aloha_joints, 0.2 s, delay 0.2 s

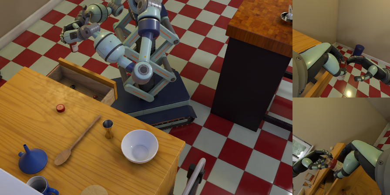R joints 12 13 -38 119 -146 30 -104, 459 108 919, 0 100 -2, 100 0 -1, 66, tips 15 5 124, 21 84 125, 4 88 125, -12 88 122. L joints 31 60 -24 135 -117 63 -110, 463 161 956, 1 -64 -77, -100 0 -1, 26, tips 15 -24 124, 24 -64 125, 6 -66 125, -11 -42 56. Torso joints 326. Camera 441 1560 2081, -17 -62 -77, -96 27 0
[0.543, 1.054, -0.426, 2.354, -2.035, 1.102, -1.918, 0.27, 0.015, -0.024, 0.124, 0.024, -0.064, 0.125, 0.006, -0.066, 0.125, -0.011, -0.042, 0.056, 0.204, 0.225, -0.656, 2.070, -2.547, 0.529, -1.807, 0.68, 0.015, 0.005, 0.124, 0.021, 0.084, 0.125, 0.004, 0.088, 0.125, -0.012, 0.088, 0.122, 0.326]

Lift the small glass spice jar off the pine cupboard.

[0.544, 1.053, -0.426, 2.354, -2.034, 1.102, -1.918, 0.12, 0.017, -0.040, 0.120, 0.023, -0.055, 0.123, 0.005, -0.058, 0.122, -0.011, -0.042, 0.056, 0.212, 0.110, -0.684, 2.020, -2.648, 0.585, -1.799, 0.54, 0.015, 0.013, 0.124, 0.021, 0.077, 0.125, 0.004, 0.080, 0.125, -0.012, 0.080, 0.122, 0.326]
